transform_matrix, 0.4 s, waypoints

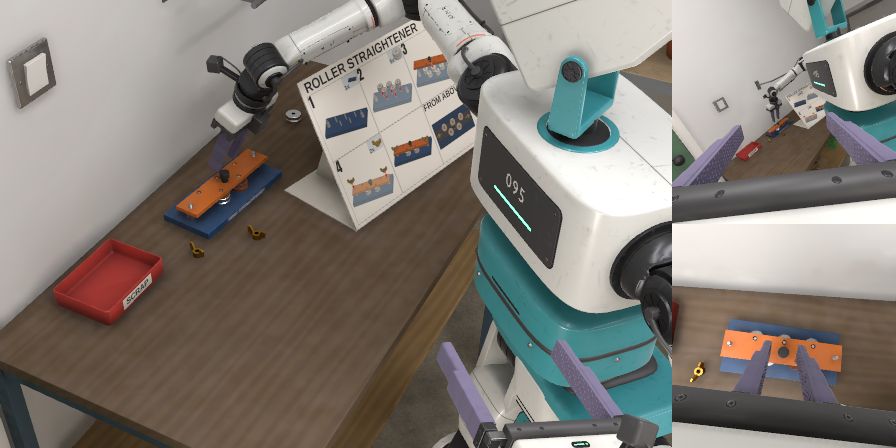R 388 -637 105, 26 -34 -90, -79 -61 0, 39. L 287 242 405, -8 -99 -7, -97 9 -23, 128. Base. Camera 701 837 1157, -27 -73 -63, -94 34 0
right matrix: 0.549 -0.795 0.260 0.388 -0.718 -0.607 -0.340 -0.637 0.428 -0.001 -0.904 0.105; gripper: 0.039
left matrix: -0.232 -0.970 -0.076 0.287 -0.050 0.090 -0.995 0.242 0.971 -0.227 -0.069 0.405; gripper: 0.128
base: 0.000 0.000 0.000

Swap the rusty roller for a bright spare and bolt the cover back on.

right matrix: 0.549 -0.794 0.261 0.388 -0.720 -0.608 -0.334 -0.637 0.424 -0.004 -0.906 0.067; gripper: 0.036
left matrix: -0.232 -0.969 -0.079 0.287 -0.050 0.093 -0.994 0.242 0.971 -0.227 -0.070 0.405
